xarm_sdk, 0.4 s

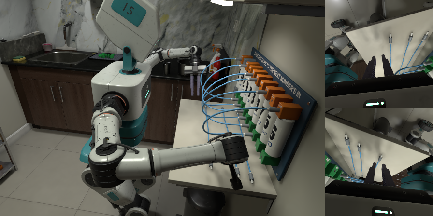R 458 -275 70, 0 68 -73, -98 -13 -12, 23. L 387 252 84, 9 -53 -84, 99 -6 14, 23. Base. Camera 326 -859 582, -10 87 -48, 99 14 4
right.set_servo_cartesian([457.8, -275.3, 70.4, -170.7, 42.0, -76.3])
right.set_gripper_position(150)
left.set_servo_cartesian([387.3, 252.4, 83.8, 170.3, 31.5, 81.7])
left.set_gripper_position(151)
base.move(0.0, 0.0, 0.0)

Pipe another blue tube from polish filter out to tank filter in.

right.set_servo_cartesian([457.0, -262.5, 53.2, -180.2, 49.9, -90.2])
left.set_servo_cartesian([458.4, 274.5, 53.0, 179.5, 40.0, 89.2])
base.move(-0.1, 0.1, 0.0)
